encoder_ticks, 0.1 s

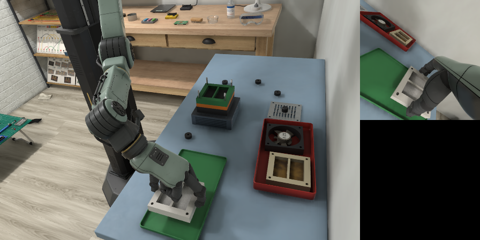R joints 53 42 54 33 -77 -63, 590 -476 67, 2 0 -100, 99 14 2, 106, tips 19 -7 148, 30 119 151, 8 118 150, -13 49 71. Torso joints 684. Camera 876 -818 623, -46 66 -60, 86 50 -12
2650,2523,2657,2428,1173,1329,106,19,-7,148,30,119,151,8,118,150,-13,49,71,684

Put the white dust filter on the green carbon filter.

2639,2481,2784,2416,1104,1387,91,20,33,149,29,104,154,8,102,150,-13,50,68,684
